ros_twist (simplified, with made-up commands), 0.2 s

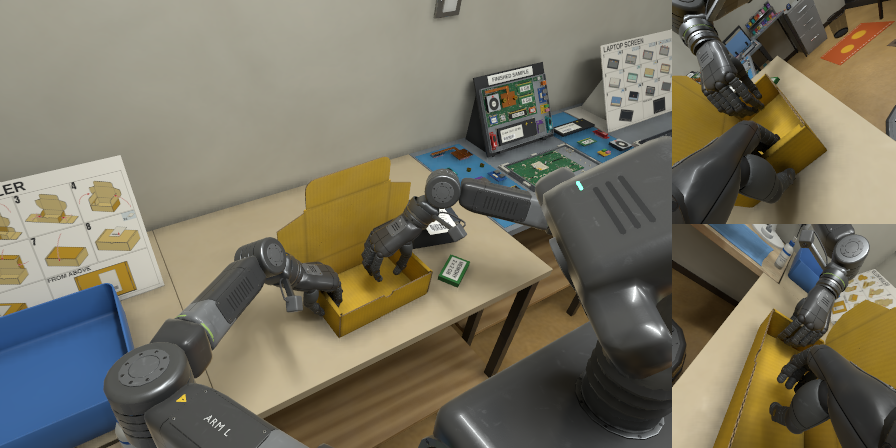R 510 -124 848, 2 -1 -100, 17 99 -1, 27, tips 15 26 124, 21 68 125, 4 68 125, -12 67 121, -28 69 109. L 513 29 807, -1 -8 -100, 3 100 -8, 3, tips 17 -39 122, 23 -57 125, 4 -57 125, -12 -56 121, -27 -56 109. Base. Camera -29 321 1566, 66 -38 -65, -48 -88 2

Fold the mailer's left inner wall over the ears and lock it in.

right_twist: {linear: {x: -0.014, y: 0.011, z: 0.047}, angular: {x: 0.13, y: -0.07, z: -0.67}}
right_gripper: {position: 0.027}
right_thumb: {thumb_x: 0.000, thumb_y: 0.000, thumb_z: 0.000}
right_index: {index_x: 0.000, index_y: 0.000, index_z: 0.000}
right_middle: {middle_x: 0.000, middle_y: 0.000, middle_z: 0.000}
right_ring: {ring_x: 0.000, ring_y: 0.000, ring_z: 0.000}
right_little: {little_x: 0.000, little_y: 0.000, little_z: 0.000}
left_twist: {linear: {x: 0.000, y: 0.000, z: 0.000}, angular: {x: 0.00, y: 0.00, z: 0.00}}
left_gripper: {position: 0.000}
left_thumb: {thumb_x: 0.000, thumb_y: 0.000, thumb_z: 0.000}
left_index: {index_x: 0.000, index_y: 0.000, index_z: 0.000}
left_middle: {middle_x: 0.000, middle_y: 0.000, middle_z: 0.000}
left_ring: {ring_x: 0.000, ring_y: 0.000, ring_z: 0.000}
left_little: {little_x: 0.000, little_y: 0.000, little_z: 0.000}
cmd_vel: {linear: {x: 0.000, y: 0.000}, angular: {z: 0.00}}
